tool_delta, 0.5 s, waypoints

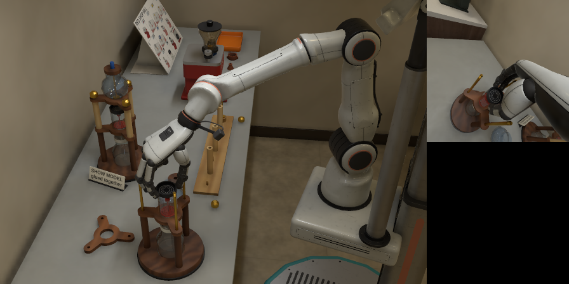R -137 968 1113, -1 100 -1, -92 -2 -40, 51, tips 21 30 176, 34 102 178, 9 102 178, -15 61 79, -31 59 72. Base. Camera 1244, 0 59 81, 100 1 0

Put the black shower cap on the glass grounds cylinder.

R501501503502502500485t502512498i499493499m500495499r500500500l501500500 B500500500
